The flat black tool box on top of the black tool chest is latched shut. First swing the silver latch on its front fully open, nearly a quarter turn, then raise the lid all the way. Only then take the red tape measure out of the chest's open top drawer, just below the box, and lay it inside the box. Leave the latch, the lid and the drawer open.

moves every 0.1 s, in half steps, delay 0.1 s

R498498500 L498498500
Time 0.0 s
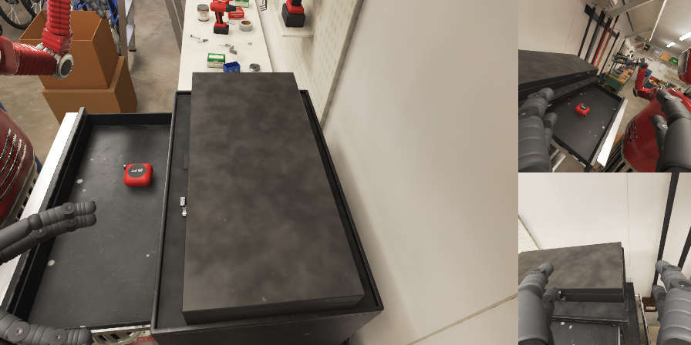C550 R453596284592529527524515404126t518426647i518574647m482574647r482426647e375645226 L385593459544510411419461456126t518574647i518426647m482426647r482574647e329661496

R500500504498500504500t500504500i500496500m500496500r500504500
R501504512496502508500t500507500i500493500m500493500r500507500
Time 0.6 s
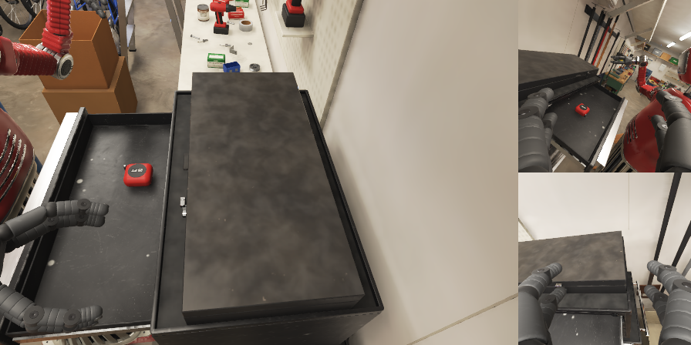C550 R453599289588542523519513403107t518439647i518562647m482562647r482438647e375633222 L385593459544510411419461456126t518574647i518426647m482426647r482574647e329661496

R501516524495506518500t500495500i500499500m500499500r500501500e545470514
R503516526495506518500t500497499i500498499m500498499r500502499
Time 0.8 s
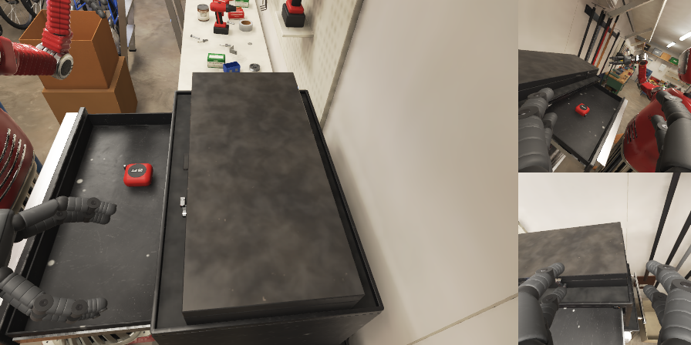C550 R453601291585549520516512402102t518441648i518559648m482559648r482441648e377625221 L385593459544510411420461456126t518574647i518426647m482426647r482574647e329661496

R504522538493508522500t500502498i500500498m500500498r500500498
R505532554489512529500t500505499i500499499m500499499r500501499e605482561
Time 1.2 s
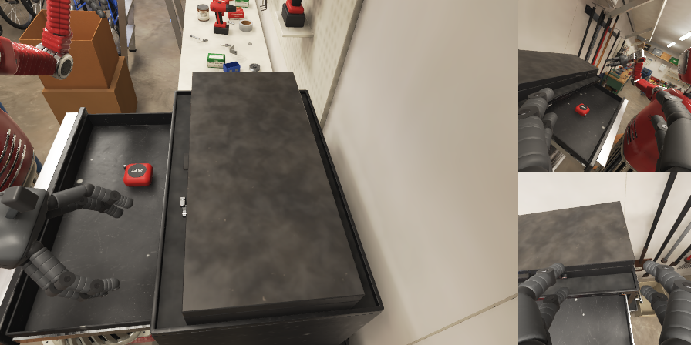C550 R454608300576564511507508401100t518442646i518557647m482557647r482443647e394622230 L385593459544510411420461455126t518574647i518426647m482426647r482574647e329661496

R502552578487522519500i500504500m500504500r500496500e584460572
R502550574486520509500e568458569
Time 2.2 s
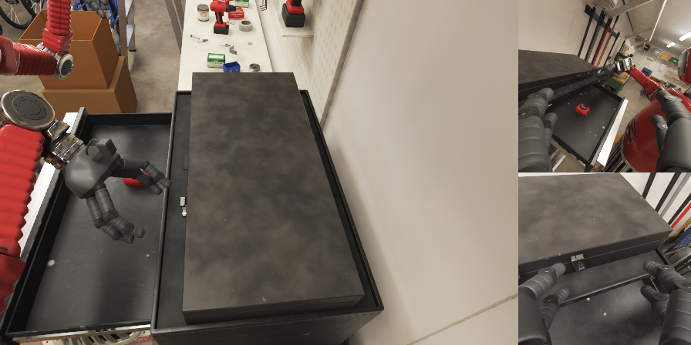C550 R455628327572566478480490403100t518442646i518558647m482558647r482442647e421600259 L385593459544510411419461456126t518574647i518426647m482426647r482574647e329661496

hold
R498498500
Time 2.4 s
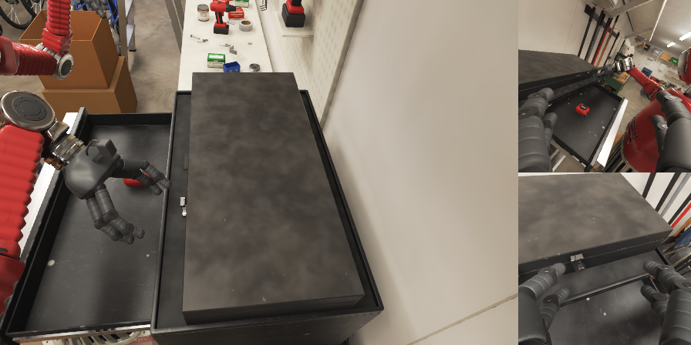C550 R455628327572566479480490403100t518442646i518558646m482558646r482442647e421600259 L385593459544510411419461456126t518574647i518426647m482426647r482574647e329661496

hold
R496496498
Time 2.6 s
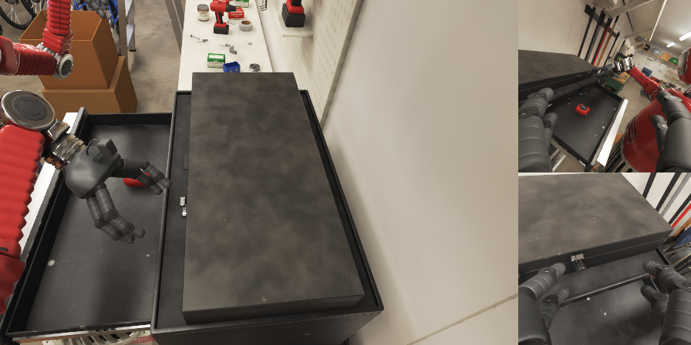C550 R455628327572566479480490403100t518442646i518558646m482558646r482442647e421600259 L385593459544510411419461456126t518574647i518426647m482426647r482574647e329661496

hold
hold
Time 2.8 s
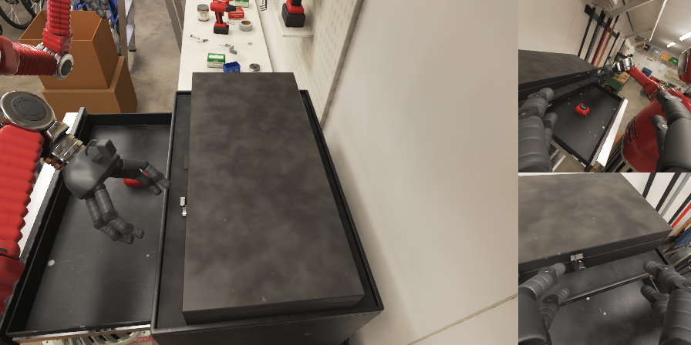C550 R455628327572566479480490403100t518442646i518558646m482558646r482442647e421600258 L385593459544510411419461456126t518574647i518426647m482426647r482574647e329661496

hold
R503502482e485488479
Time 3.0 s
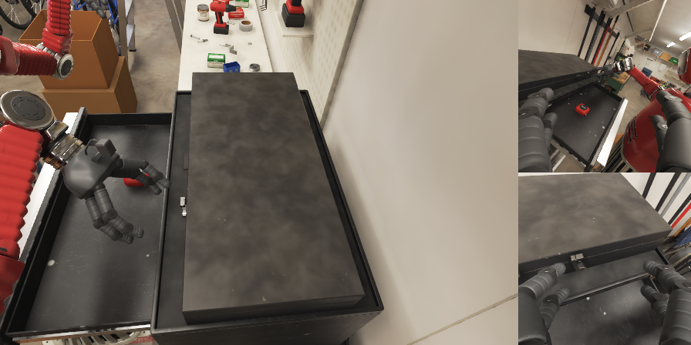C550 R455628327572566479480490403100t518442646i518558646m482558646r482442647e421600258 L385593459544510411419461456126t518574647i518426647m482426647r482574647e329661496

R510506463e470478459
R515506449e459476448
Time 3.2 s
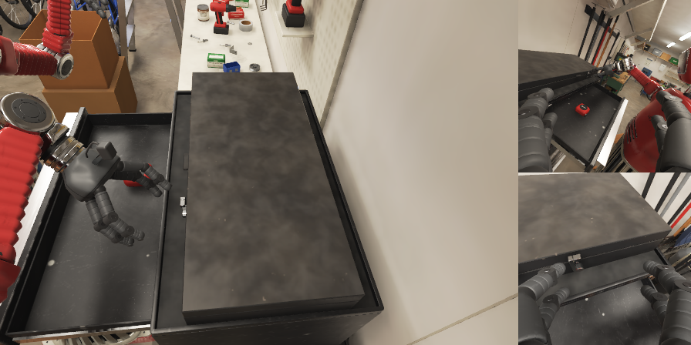C550 R456628325572566478480490403100t518442646i518558646m482558646r482442646e420599257 L385593459544510411419461456126t518574647i518426647m482426647r482574647e329661496

R517508445e455484444
R518514453
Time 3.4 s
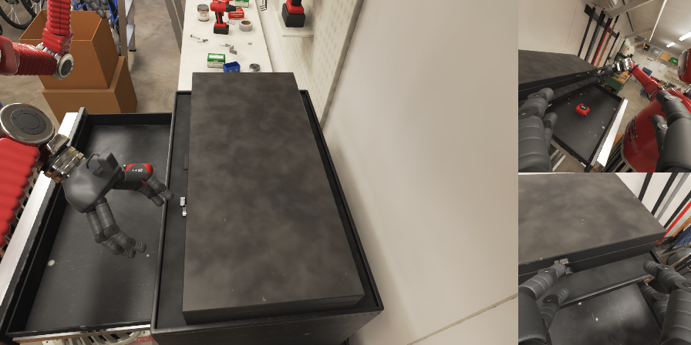C550 R458629319572566478480490403100t518442646i518558646m482558646r482442646e416596252 L385593459544510411419461456126t518574647i518426647m482426647r482574647e329661496

R516520469
R514520495
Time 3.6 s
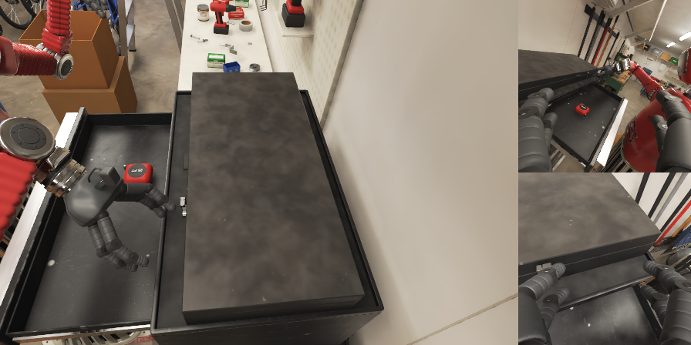C550 R459631314572566479480490403100t518442646i518558646m482558646r482442646e412596246 L385593459544510411419461456126t518574647i518426647m482426647r482574647e329661496

R511516515
R503504526
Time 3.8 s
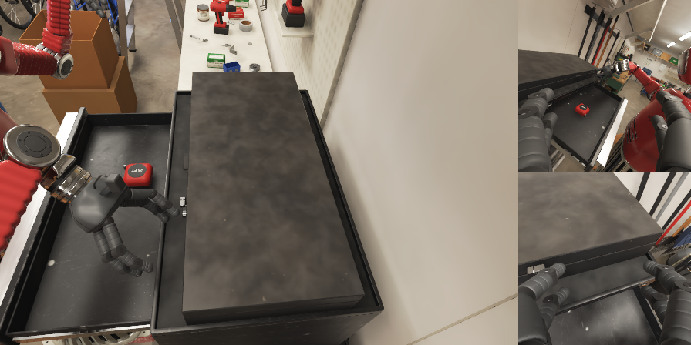C550 R461634314572566479480490402100t518442646i518558646m482558646r482442646e411598245 L385593459544510411419461456126t518574647i518426647m482426647r482574647e329661496

R497492528
R495488526e517484527
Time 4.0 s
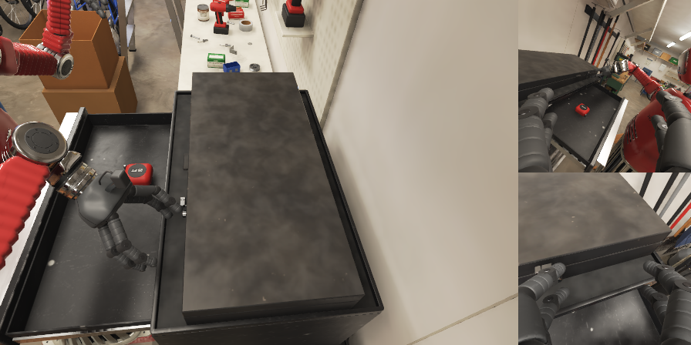C550 R461634317572566479480490403099t518443646i518558646m482558646r482442646e413598248 L385593459544510411420461456126t518574647i518426647m482426647r482574647e329661496

R495490528e515476529
R496498530t500497500e515478529
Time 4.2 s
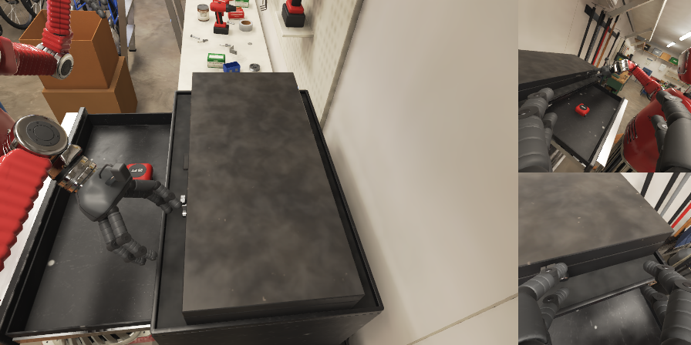C550 R461633320572566478480490403097t518445647i518558646m482558646r482442646e415597250 L385593459544510411419461456126t518574647i518426647m482426647r482574647e329661496

R496504530t500496500e515486529
R497508528e515488529
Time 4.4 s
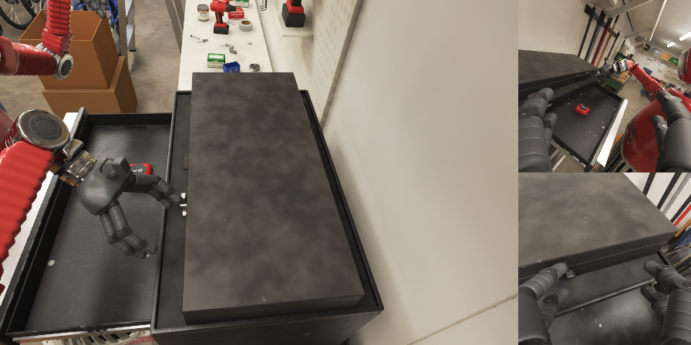C550 R461633323572566479480490403098t518444647i518558646m482558646r482442646e416594253 L385593459544510411419461456126t518574647i518426647m482426647r482574647e329661496

R497514522t500496500e511486525
R497518520e511490525
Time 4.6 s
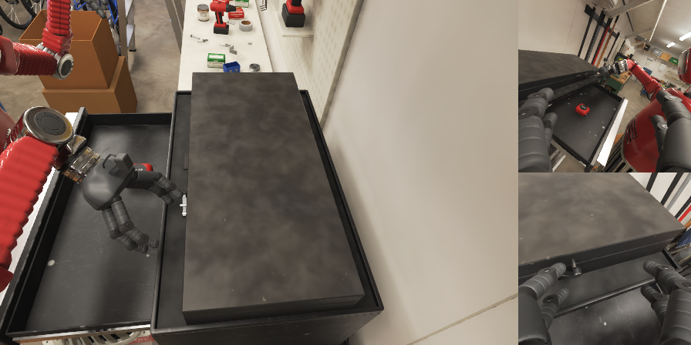C550 R460634326572566479480490403100t518442647i518558646m482558646r482442646e418593256 L385593459544510411419461456126t518574647i518426647m482426647r482574647e329661496

R497520516e509492520
R497522514t500499499
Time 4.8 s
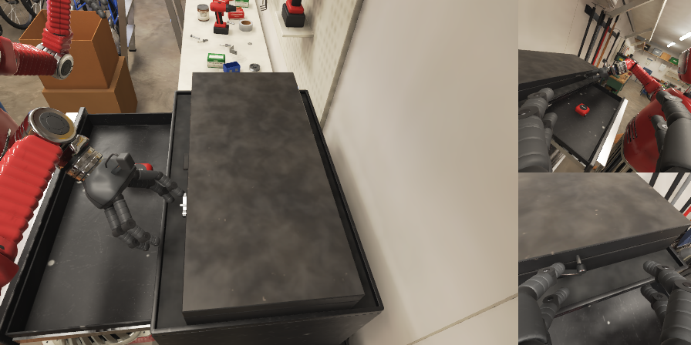C550 R460636328572566478480490403101t519441647i518558646m482558646r482442646e419591258 L385593459544510411419461456126t518574647i518426647m482426647r482574647e329661496

R497520510
R498512506
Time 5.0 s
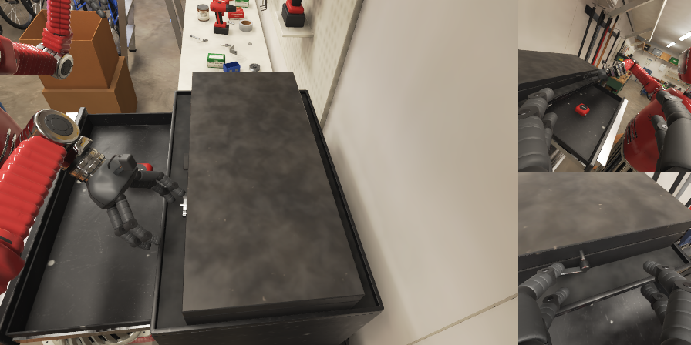C550 R460639329572566478480490403102t519440646i518558646m482558646r482442646e420591260 L385593459544510411419461456126t518574647i518426647m482426647r482574647e329661495

Rt499500500
hold
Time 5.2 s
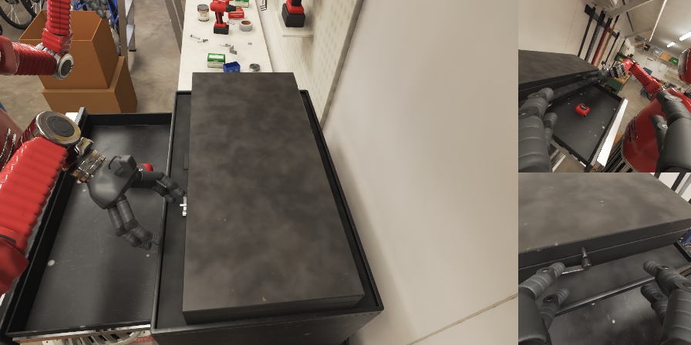C550 R460640330573565479480491402100t519442646i518558646m482558646r482442646e421592261 L385593459544510411419461456126t518574647i518426647m482426647r482574647e329661495

hold
R489496511496498496500e505484518
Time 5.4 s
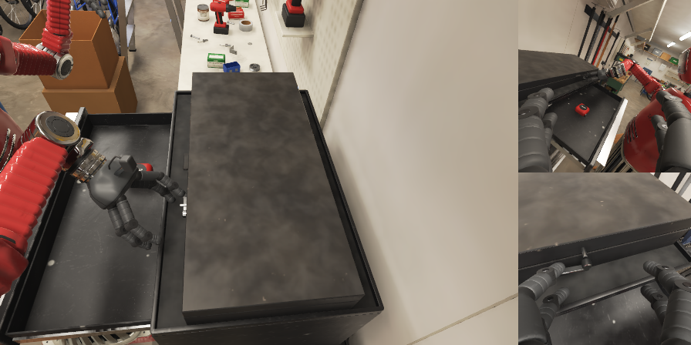C550 R460640330573565479480492402100t519442646i518558646m482558646r482442646e421592261 L385593459544510411419461456126t518574647i518426647m482426647r482574647e329661495

R479494525496496490500e508462536
R482498543495492486500e511450558
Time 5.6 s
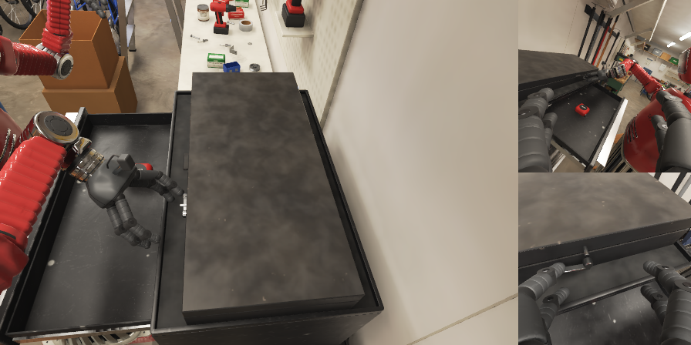C550 R459639331574564479480491402100t518442646i518558646m482558646r482442646e421591262 L385593459544510411419461456126t518574647i518426647m482426647r482574647e329661495

R493504556495490484500t500501500e517460567
R499508562495488482500e518462577
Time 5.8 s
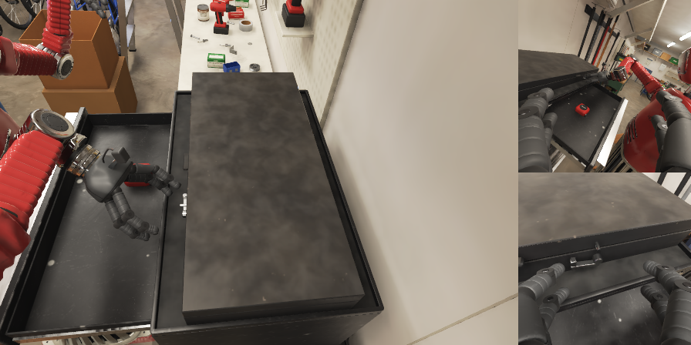C550 R457639336578559480483491402101t518441646i518558646m482558646r482442646e422586267 L385593459544510411419461456126t518574647i518426647m482426647r482574647e329661496

R503508558497488482500e516474571
R506506546497492486500e513488557
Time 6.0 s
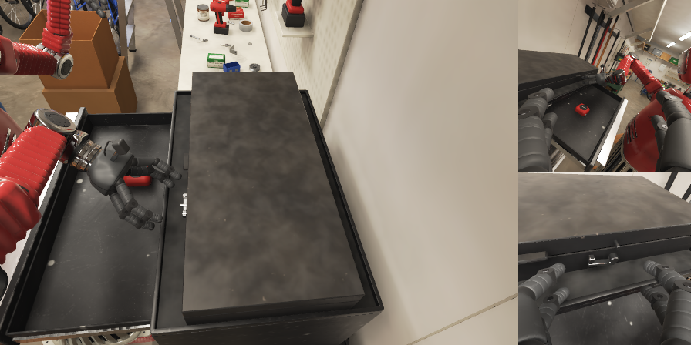C550 R458640342583554483486490402100t518442646i518558646m482558646r482442646e424582275 L385593459544510411419461456126t518574647i518426647m482426647r482574647e329661496

R510504534499496490500e510498542
R511494521500498494500e505500522
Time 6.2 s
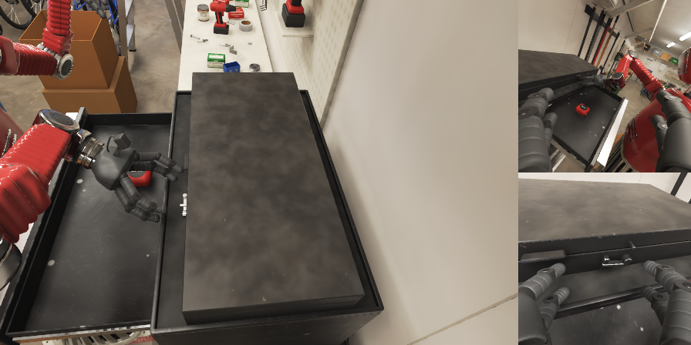C550 R459641347585550484488490401100t518442646i518558646m482558646r482442646e425581281 L385593459544510411420461456126t518574647i518426647m482426647r482574647e329661496

R509484512500498496500
R504472504500498496500
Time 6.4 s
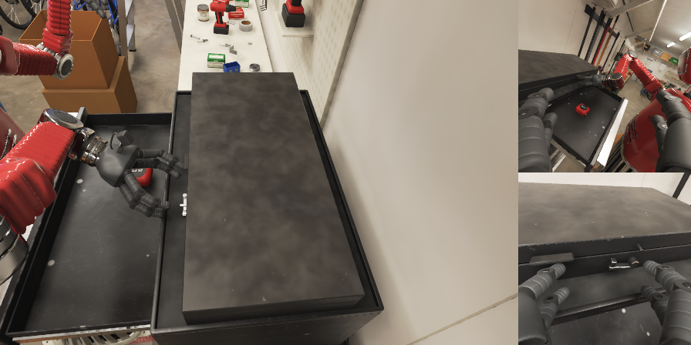C550 R460641349586548485488490401100t518442646i518558646m482558646r482442646e426580284 L385593459544510411420461456126t518574647i518426647m482426647r482574647e329661496

R504460500500498492500t501499500
R506442500501500490500
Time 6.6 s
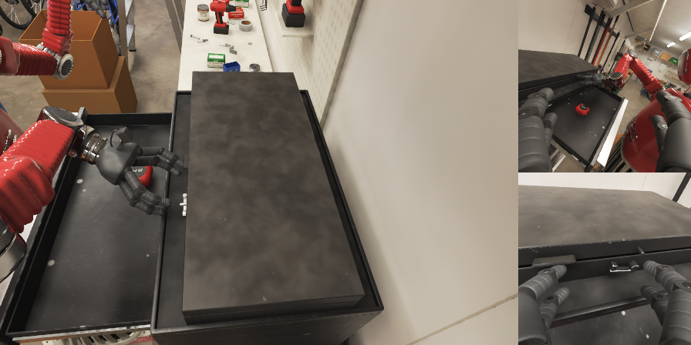C550 R460638349587547485489489401099t517443646i518558646m482558646r482442646e426580284 L385593459544510411419461456126t518574647i518426647m482426647r482574647e329661496

R510430501501500490500
R514416501501498488500t502498500
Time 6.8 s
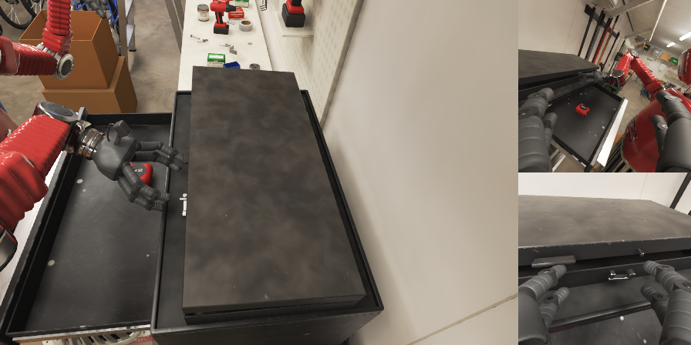C550 R461633349588544485489489401099t517443646i518558646m482558646r482442646e425578283 L385593459544510411419461456126t518574647i518426647m482426647r482574647e329661496

R520410501501498486500t503498500
R528402503501498486500
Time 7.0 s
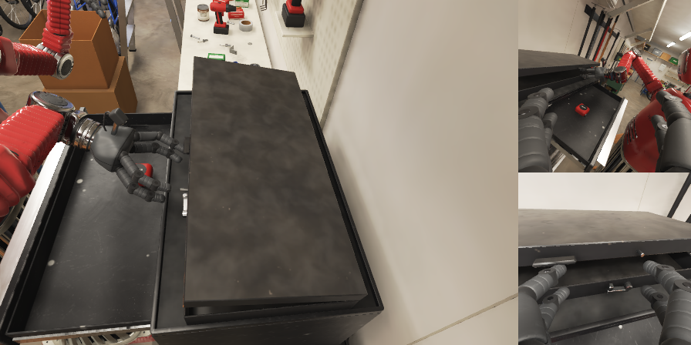C550 R463625349590541486490489401099t517443647i518558646m482558646r482442646e423574282 L385593459544510411419461456126t518574647i518426647m482426647r482574647e329661496

R534400504501498484500e473458485
R542396504501498484500t502498500
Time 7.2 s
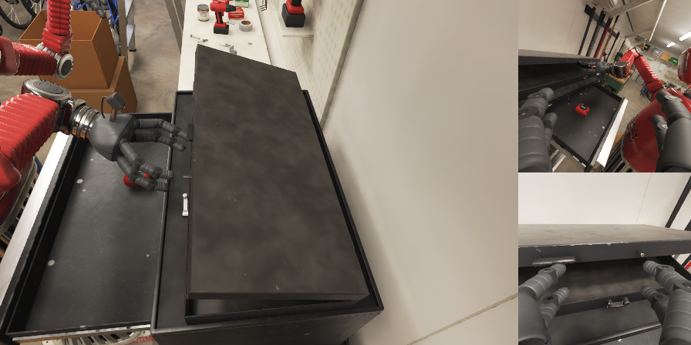C550 R466615349592537487490489401099t518443647i518558646m482558646r482442646e420570280 L385593459544510411419461456126t518574647i518426647m482426647r482574647e329661496

R548400506501498484500
R558402505501498484500
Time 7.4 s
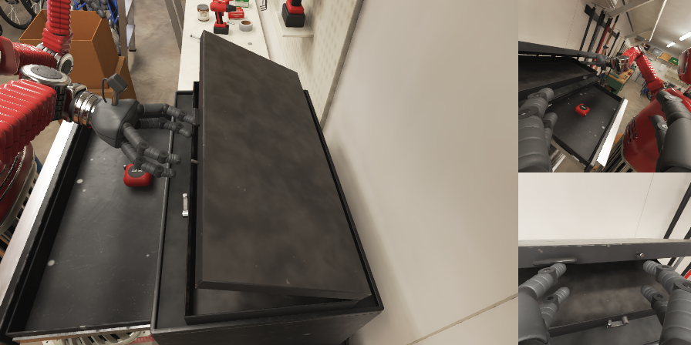C550 R470605350594532488491489401100t519443647i518558646m482558646r482442646e417566278 L385593459544510411419461456126t518574647i518426647m482426647r482574647e329661496

R564406507501496484500
R570410506501496484500t501498500
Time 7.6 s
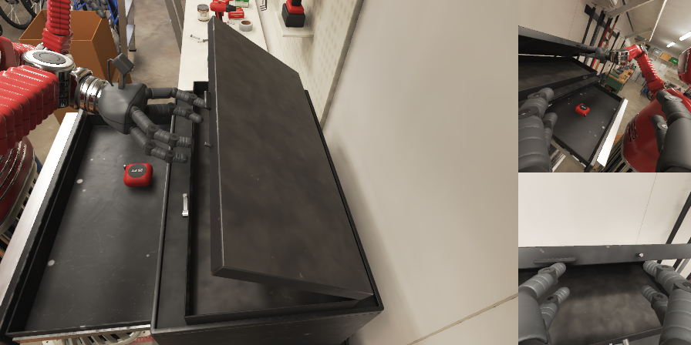C550 R477596350596527488491489401100t519442647i518558646m482558646r482442646e416564277 L385593459544510411419461456126t518574647i518426647m482426647r482574647e329661496

R572418506501498486500
R579424508499498488500e499490514
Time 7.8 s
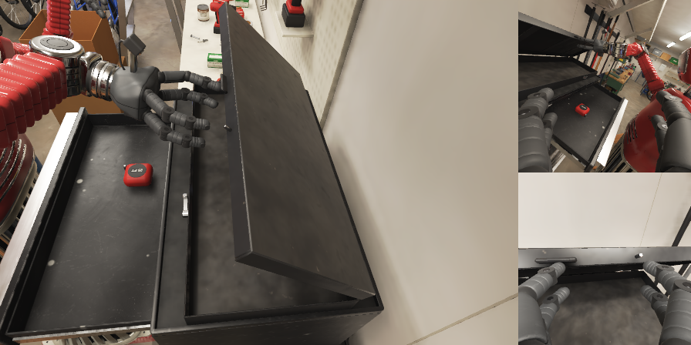C550 R484587351597522489492489401101t519441647i518558646m482558646r482442646e415563277 L385593459544510411419461456126t518574647i518426647m482426647r482574647e329661496

R585432510499498490500e503494520
R591438509501498490500e509500526
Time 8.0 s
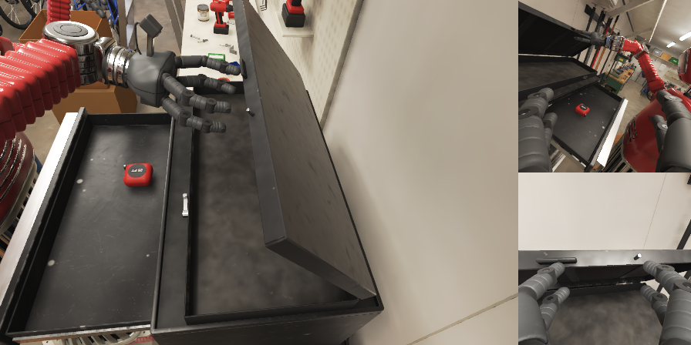C550 R493579352598518490492489401101t519441647i518558646m482558646r482442646e415562278 L385593459544510411420461456126t518574647i518426647m482426647r482574647e329661496

R593446509501498490500t501500499
R595452509499498490500
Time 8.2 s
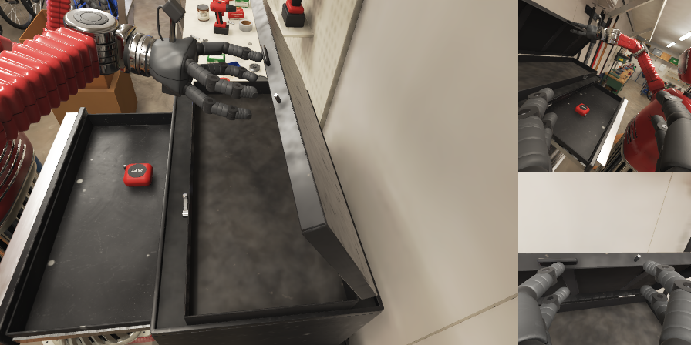C550 R502573353598515490492489401101t519441647i518558646m482558646r482442646e415561281 L385593459544510411420461456126t518574647i518426647m482426647r482574647e329661496

R591462509499498490500t500501500
R586470508501498490500
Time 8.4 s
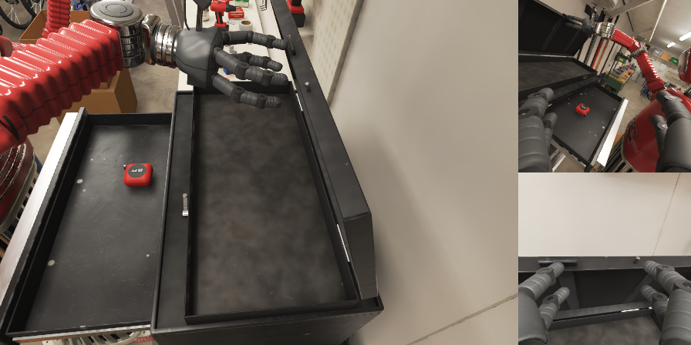C550 R512569354599512491492489401101t519441646i518558646m482558646r482442646e417562285 L385593459544510411420461456126t518574647i518426647m482426647r482574647e329661495

R581476508502498492500
R572484506500498494500
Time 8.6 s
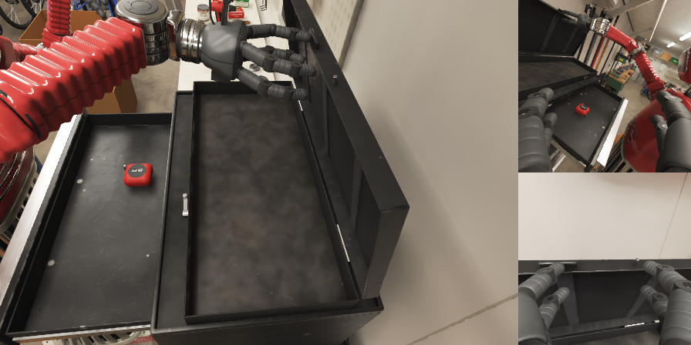C550 R521566355599509491492490401101t519441646i518558646m482558646r482442646e419564289 L385593459544510411420461456126t518574647i518426647m482426647r482574647e329661495

R567490509500498494500t499501500
R560494507500498494500
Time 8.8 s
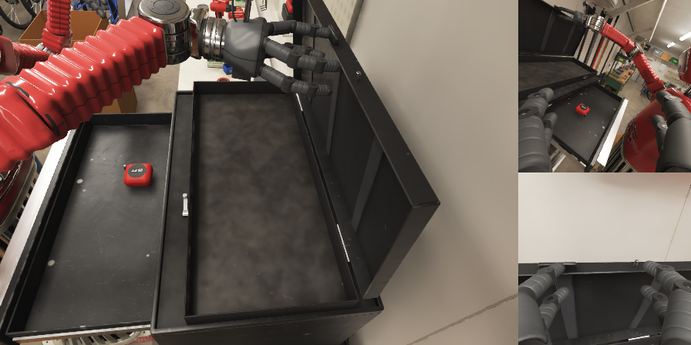C550 R529564356599507492492490401101t519441647i518558646m482558646r482442646e421566294 L385593459544510411420461456126t518574647i518426647m482426647r482574647e329661495

R554494507500498494500
R548494506500498494500
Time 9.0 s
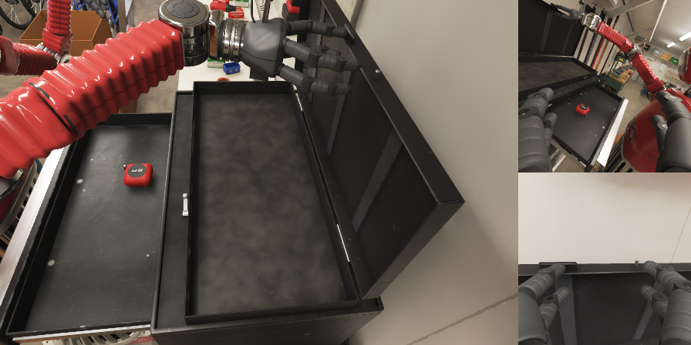C550 R535564356600505492493490401100t518442646i518558646m482558646r482442646e423569298 L385593459544510411420461456126t518574647i518426647m482426647r482574647e329661495

R542496504500498494500
R536496504
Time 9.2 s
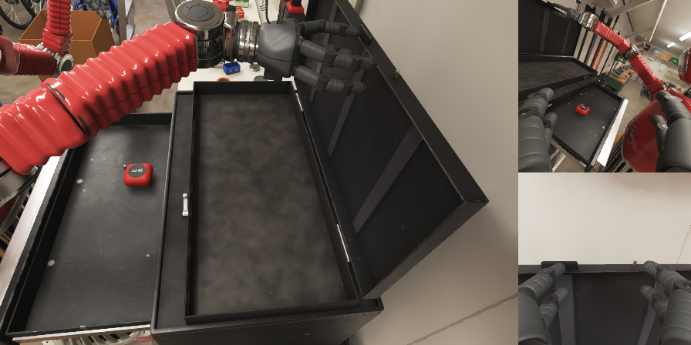C550 R541563357600504493493490401100t518442646i518558646m482558646r482442646e424571302 L385593459544510411420461456126t518574647i518426647m482426647r482574647e329661495

R528498503
R516496503500498498500
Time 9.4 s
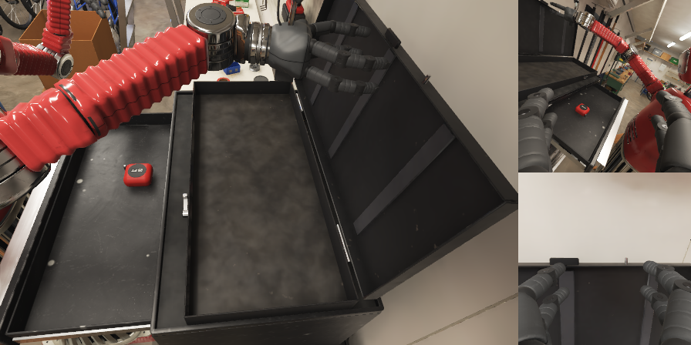C550 R544563358600503493493490401100t518442646i518558646m482558646r482442646e425573306 L385593459544510411420461456126t518574647i518426647m482426647r482574647e329661495

hold
R498496498500500498500
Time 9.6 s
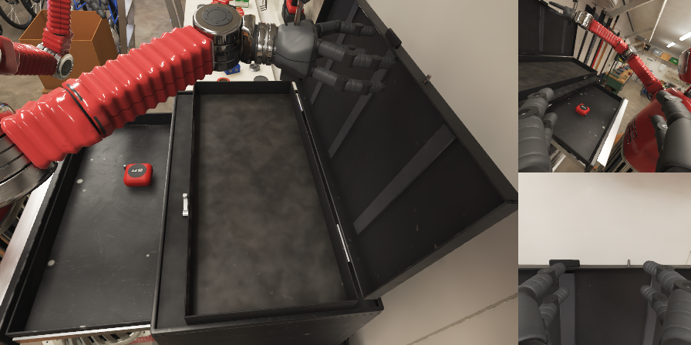C550 R546563358600502494494490401100t518442646i518558646m482558646r482442646e426575309 L385593459544510411420461456126t518574647i518426647m482426647r482574647e329661495

hold
hold
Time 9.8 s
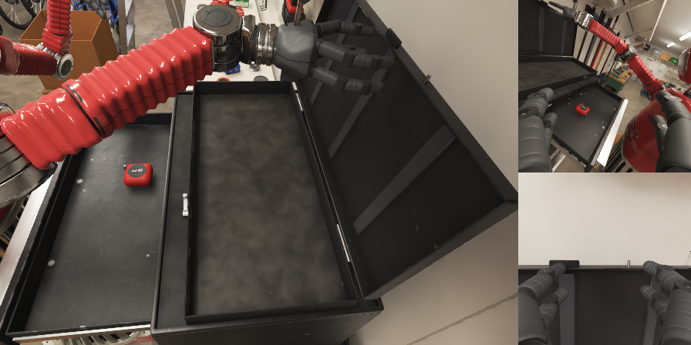C550 R546563358600502494494490401100t518442646i518558646m482558646r482442646e426575309 L385593459544510411419461456126t518574647i518426647m482426647r482574647e329661495

R478508503500500504500t500502500i500498500m500498500r500502500
R454520506501500510500t500503500i500499500m500499500r500501500
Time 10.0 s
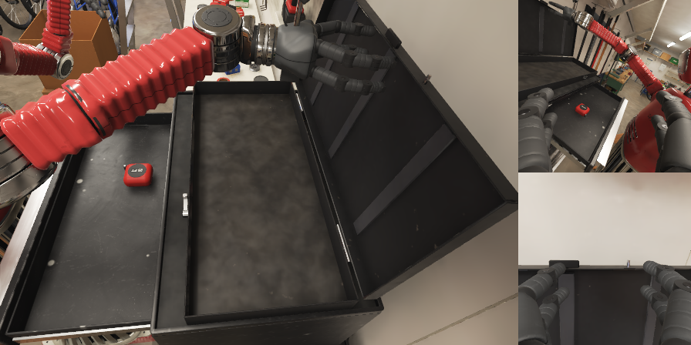C550 R546563358600502494494490401100t518442646i518558646m482558646r482442646e426575309 L385593459544510411419461456126t518574647i518426647m482426647r482574647e329661495

R426530512503498514500t500509501i500486501m500486501r500514501e488472451
R413536512503498518500t500501500i500498500m500498500r500502500
